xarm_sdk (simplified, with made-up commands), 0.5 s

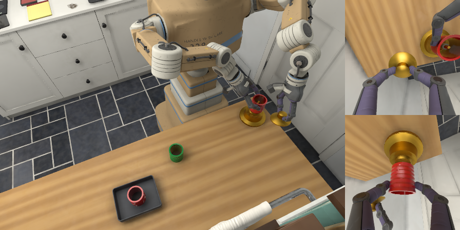R 422 62 111, 45 55 -71, -78 63 0, 51, tips 0 -34 145, 0 33 146. L 538 70 163, 19 -7 -98, -92 33 -20, 24, tips 0 21 145, 0 -20 145. Base. Camera 811 -465 860, -53 19 -82, 41 91 -5
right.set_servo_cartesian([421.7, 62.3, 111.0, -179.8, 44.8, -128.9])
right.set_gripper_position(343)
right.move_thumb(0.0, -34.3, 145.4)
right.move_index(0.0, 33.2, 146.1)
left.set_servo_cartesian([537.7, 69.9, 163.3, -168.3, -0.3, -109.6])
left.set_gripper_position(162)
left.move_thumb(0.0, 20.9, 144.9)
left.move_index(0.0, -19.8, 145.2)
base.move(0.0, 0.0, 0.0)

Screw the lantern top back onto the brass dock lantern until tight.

right.set_servo_cartesian([422.0, 61.7, 85.8, -179.8, 44.9, -128.9])
right.set_gripper_position(240)
right.move_thumb(0.0, -9.2, 138.4)
right.move_index(0.0, -3.8, 133.1)
left.set_servo_cartesian([537.3, 70.1, 164.3, -168.3, -0.3, -109.6])
left.set_gripper_position(62)
left.move_thumb(0.0, -9.2, 130.6)
left.move_index(0.0, 24.1, 117.2)
base.move(0.1, -0.1, 0.0)
